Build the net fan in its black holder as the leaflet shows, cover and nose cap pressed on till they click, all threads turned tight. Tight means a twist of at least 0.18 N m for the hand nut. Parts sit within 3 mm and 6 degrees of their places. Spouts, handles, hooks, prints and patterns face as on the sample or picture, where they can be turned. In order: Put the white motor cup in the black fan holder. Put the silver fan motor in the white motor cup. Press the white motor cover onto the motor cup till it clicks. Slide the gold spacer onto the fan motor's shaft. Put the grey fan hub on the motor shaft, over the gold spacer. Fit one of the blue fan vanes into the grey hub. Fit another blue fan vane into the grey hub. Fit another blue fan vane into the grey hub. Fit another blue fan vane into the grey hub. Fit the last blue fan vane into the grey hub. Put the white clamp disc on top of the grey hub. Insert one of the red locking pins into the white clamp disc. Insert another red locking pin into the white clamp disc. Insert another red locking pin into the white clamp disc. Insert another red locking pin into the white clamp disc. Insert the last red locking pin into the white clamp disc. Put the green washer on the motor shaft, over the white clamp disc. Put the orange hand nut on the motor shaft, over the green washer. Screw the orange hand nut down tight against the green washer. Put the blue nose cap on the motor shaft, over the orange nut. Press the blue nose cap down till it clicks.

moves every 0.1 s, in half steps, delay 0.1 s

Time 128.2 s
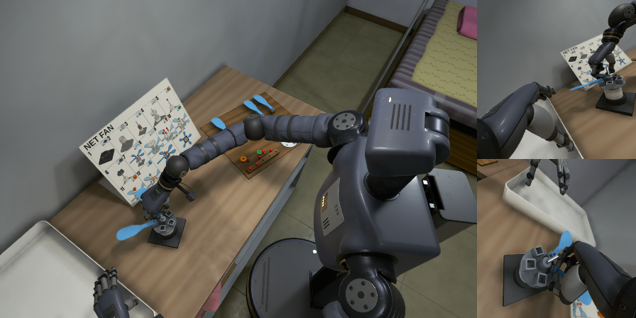C555 R440743365494600501426496432003t518534606i519558608m506545562r490542556l478542551e523698429 L427732302490582556560550438096t515512623i521394624m504394625r487393622l472396602e519700237

R494506492500462500500
R494506492500462500500
R495506491500462500500
R495506491500462500500
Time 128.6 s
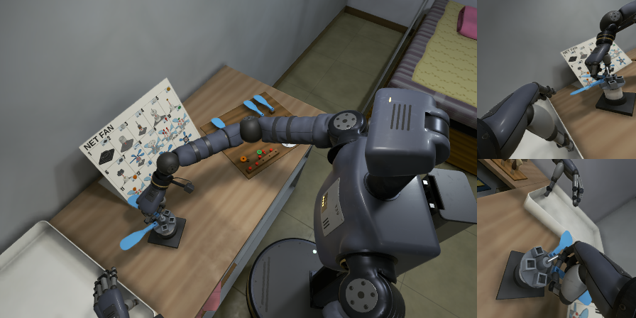C555 R438743363494600499447496415003t518534606i519558608m506545562r490542556l478542551e520696425 L427732302490582556560550438096t515512623i521394624m504394625r487393622l472396602e519700237

R495506491500462500500
R497506490500462500500
R499506489500462500500
R499506489500462500500
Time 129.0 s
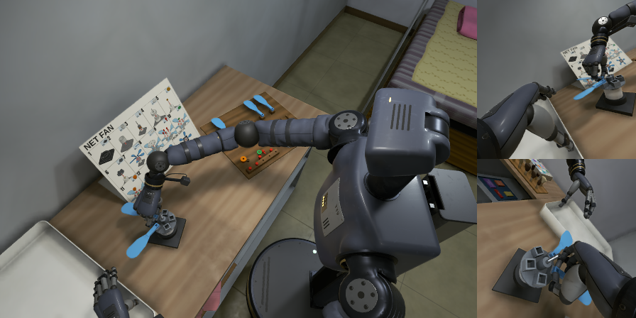C555 R437743361494600498469496405003t518534606i519558608m506545562r490542556l478542551e516694417 L427732302490582556560550438096t515512623i521394624m504394625r487393622l472396602e519700237

R500504491500466500500
R501504493500474500500
R500504496500486500500
hold
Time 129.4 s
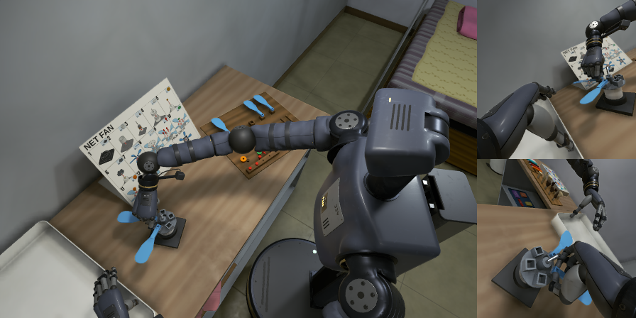C555 R437743359495600496495496400003t518534606i519558608m506545562r490542556l478542551e511689408 L426732302490582556560550438096t515512623i521394624m504394625r488393622l472396602e519700237

hold
Rt503518490i503483489
R500506500t501506497i501493497
Rt500499500i500501500
